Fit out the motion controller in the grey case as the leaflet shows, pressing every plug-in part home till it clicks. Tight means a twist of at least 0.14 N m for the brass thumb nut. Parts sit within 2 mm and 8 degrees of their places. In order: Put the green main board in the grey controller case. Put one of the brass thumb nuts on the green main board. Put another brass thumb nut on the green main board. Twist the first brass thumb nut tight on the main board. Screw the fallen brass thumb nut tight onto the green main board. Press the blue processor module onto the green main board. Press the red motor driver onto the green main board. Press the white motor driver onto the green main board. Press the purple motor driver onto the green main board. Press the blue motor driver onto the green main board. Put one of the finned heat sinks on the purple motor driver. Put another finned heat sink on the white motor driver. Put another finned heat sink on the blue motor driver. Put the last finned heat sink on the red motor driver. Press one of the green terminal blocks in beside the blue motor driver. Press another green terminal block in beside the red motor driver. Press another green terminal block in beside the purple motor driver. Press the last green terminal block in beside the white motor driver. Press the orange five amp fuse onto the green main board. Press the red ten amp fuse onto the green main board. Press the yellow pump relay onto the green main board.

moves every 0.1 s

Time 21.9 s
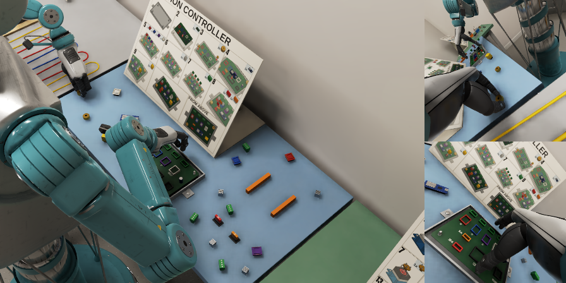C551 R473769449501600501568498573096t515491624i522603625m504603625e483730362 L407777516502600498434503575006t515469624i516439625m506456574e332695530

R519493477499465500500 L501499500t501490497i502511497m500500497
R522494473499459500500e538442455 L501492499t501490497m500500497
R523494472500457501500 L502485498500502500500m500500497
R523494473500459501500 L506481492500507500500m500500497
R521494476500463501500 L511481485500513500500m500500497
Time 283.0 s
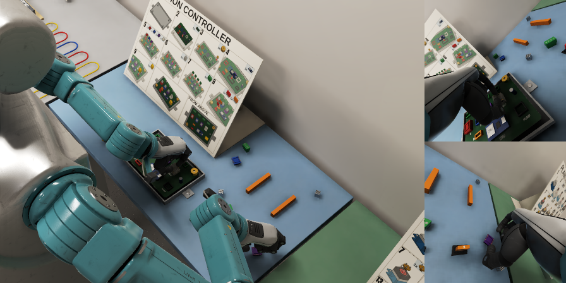C551 R530776388503600500600497506023t516521606i517573607m506543575e513709316 L480775446504600505424506436004t518467607i519442609m506455563e406723479

hold
L499501500
hold
L499500500t500496498i501510494
L499499500
L498500501
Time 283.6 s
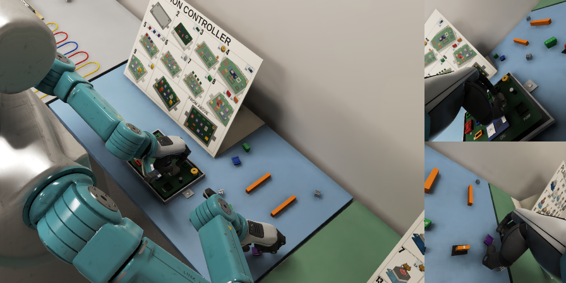C551 R530776388503600500600497506023t516521606i517573607m506543575e513709316 L479775446504600505424506436004t518468607i518442608m506455563e406723479

L500499501
L502499501
L502500501
L501501501
L501502500
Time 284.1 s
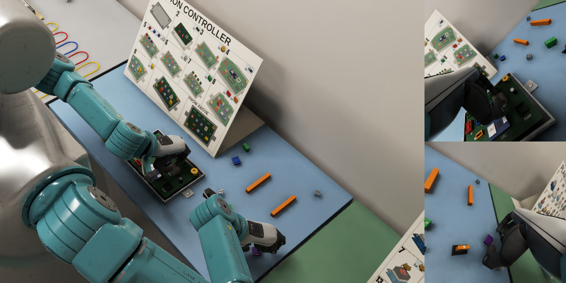C551 R530776388503600500600497506023t516521606i517573607m506543575e513709316 L479774446504600505424506436005t518469608i518443608m506455563e406723479

L500502500
hold
L500503501
L500502500
L500501501
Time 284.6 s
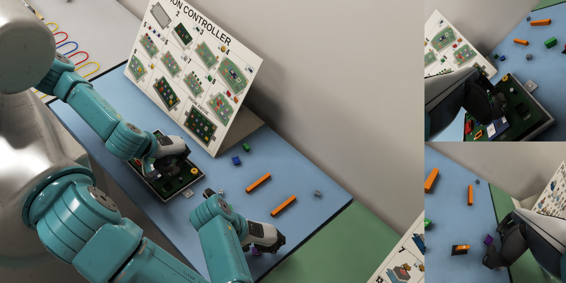C551 R530776388503600500600497506023t516521606i517573607m506543575e513709316 L479774446504600505424506436005t518469608i518443608m506455563e406723479

L502500501
hold
L503499501t500494496i502508495
L502499500
L501499500
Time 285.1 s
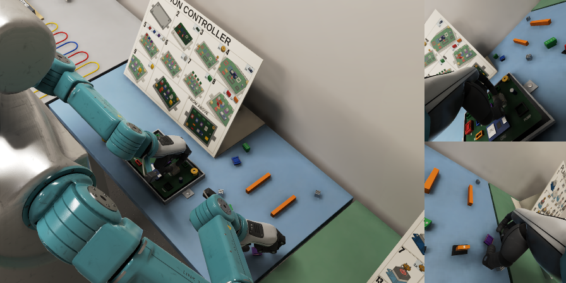C551 R530776388503600500600497506023t516521606i517573607m506543575e513709317 L480774446503600505423506436005t518469608i519443608m506455563e406723479

L500500500
L500501500
L501502500
L501502500
L500503500
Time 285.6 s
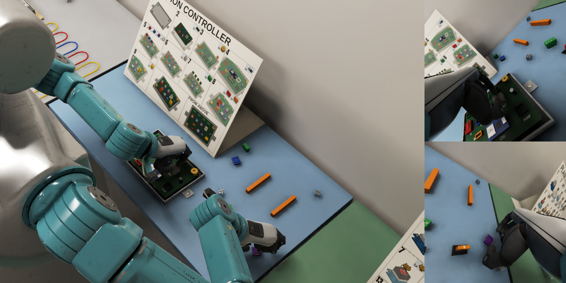C551 R530776388503600500600497506023t516521606i517573607m506543575e513709316 L480775446504600505424506436004t518468608i519443608m506455563e406723479

hold
hold
L500502500
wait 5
L500501500
L500500499
